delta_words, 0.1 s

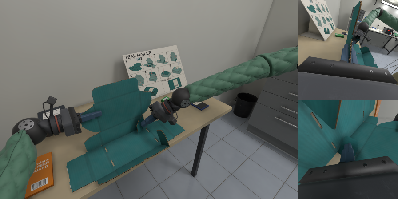R -34 458 511, -80 60 -9, -54 -77 -36, 0. L -204 343 448, 83 9 55, 55 -3 -83, 3. Base. Camera 504, -1 54 84, 100 2 0

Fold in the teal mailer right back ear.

R left 24 down 2 away 8 tipaway 0 L right 1 down 2 tipaway 0 close 3
